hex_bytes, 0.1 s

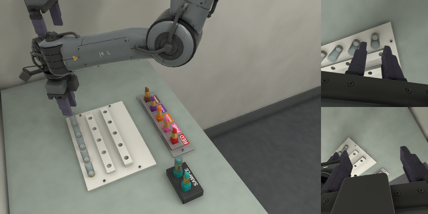R -340 404 781, 0 100 0, 11 0 99, 94. L -289 580 620, 0 100 1, 8 -1 100, 30. Base. Camera 668, -1 69 73, 100 1 0

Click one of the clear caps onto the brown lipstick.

8008008008008008000007FE802893800800800AD7800800800
